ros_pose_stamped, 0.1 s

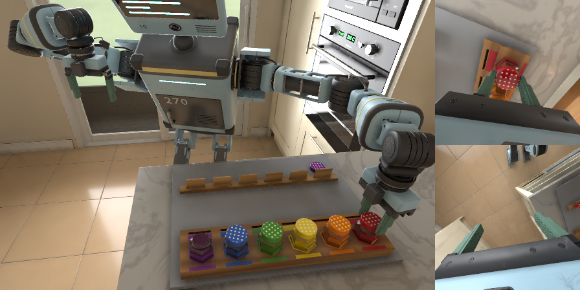R 360 -222 255, 0 0 -100, 0 100 0, 110. L 555 581 97, 0 0 -100, 91 42 0, 48. Base. Camera 1033 298 608, -80 -16 -58, -19 98 0
right_pose: {position: {x: 0.3598, y: -0.2224, z: 0.2548}, orientation: {x: 0.000, y: 1.000, z: 0.000, w: 0.000}}
right_gripper: {position: 0.1100}
left_pose: {position: {x: 0.5550, y: 0.5806, z: 0.0974}, orientation: {x: 0.537, y: 0.843, z: 0.002, w: 0.001}}
left_gripper: {position: 0.0479}
base: {forward: 0.0000, left: 0.0000, turn_left: 0.000}

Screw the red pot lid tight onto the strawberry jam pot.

right_pose: {position: {x: 0.3598, y: -0.2226, z: 0.2547}, orientation: {x: 0.000, y: 1.000, z: 0.000, w: 0.000}}
left_pose: {position: {x: 0.5549, y: 0.5800, z: 0.0964}, orientation: {x: 0.662, y: 0.749, z: 0.001, w: 0.001}}
left_gripper: {position: 0.0376}
base: {forward: -0.0001, left: 0.0001, turn_left: 0.000}
